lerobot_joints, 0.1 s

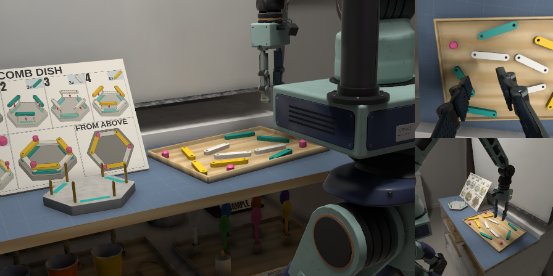R joints 14 34 3 106 -3 41 -31, 498 -101 161, -1 0 -100, -37 93 0, 42. Torso joints 371. Base. Camera -672 683 416, 86 -43 -26, -46 -89 -4
{"j1.pos": 14.2, "j2.pos": 33.9, "j3.pos": 2.6, "j4.pos": 105.7, "j5.pos": -2.6, "j6.pos": 41.2, "j7.pos": -31.4, "grip.pos": 31, "t1.pos": 370.7, "forward.pos": 0.0, "left.pos": 0.0, "turn_left.pos": 0.0}

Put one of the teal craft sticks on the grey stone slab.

{"j1.pos": 16.5, "j2.pos": 41.5, "j3.pos": 4.2, "j4.pos": 98.8, "j5.pos": -4.5, "j6.pos": 39.8, "j7.pos": -38.3, "grip.pos": 22, "t1.pos": 370.7, "forward.pos": 0.0, "left.pos": 0.0, "turn_left.pos": 0.0}
